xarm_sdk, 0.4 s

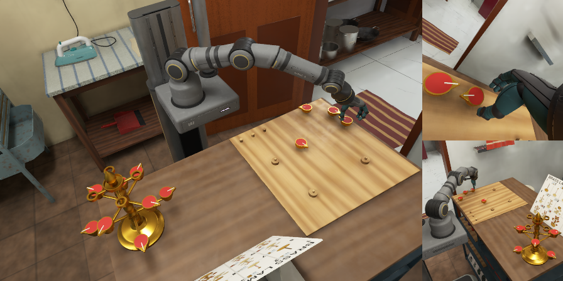R 482 496 63, 0 0 -100, 39 92 0, 49, tips 13 8 105, 18 70 105, 3 71 106. Base. Camera 1012 -267 830, -66 24 -71, 44 89 -12
arm.set_servo_cartesian([481.6, 496.0, 63.4, -179.9, 0.1, 156.8])
arm.set_gripper_position(521)
arm.move_thumb(13.1, 8.1, 104.6)
arm.move_index(18.2, 69.7, 105.3)
arm.move_middle(3.0, 70.6, 105.7)
base.move(0.0, 0.0, 0.0)

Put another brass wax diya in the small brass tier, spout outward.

arm.set_servo_cartesian([463.6, 502.0, 35.4, -179.9, 0.1, 156.8])
arm.set_gripper_position(393)
arm.move_thumb(12.7, 14.4, 104.6)
arm.move_index(17.8, 63.3, 105.4)
arm.move_middle(3.0, 63.1, 105.7)
base.move(0.0, 0.1, 0.0)
